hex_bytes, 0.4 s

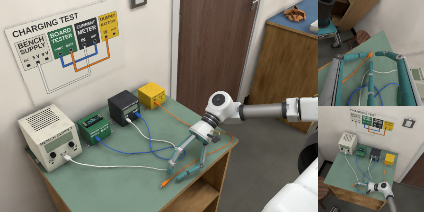R 40 756 563, -60 52 -60, -80 -43 43, 31, tips 0 -22 200, 19 11 200, -19 11 200. Camera 1593, -1 64 77, 100 1 0

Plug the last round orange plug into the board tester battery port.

7FB80B8798018007FFD918008218017DD7F58018217F6804
